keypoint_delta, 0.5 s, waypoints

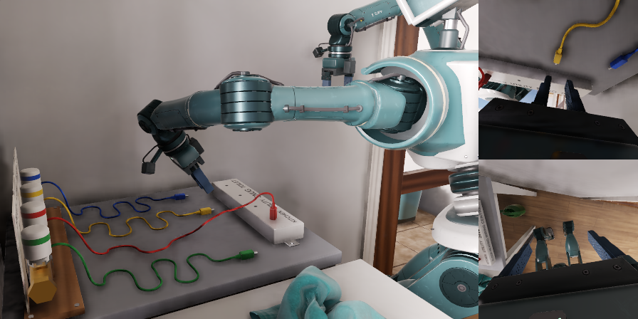R 286 182 1260, 0 100 0, 66 0 75, 110. L -82 348 979, 49 84 24, -44 0 90, 28. Base. Camera 418, 0 28 96, 100 0 0

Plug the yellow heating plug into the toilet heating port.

R500500500 L491557492506499494501499491 B500500500
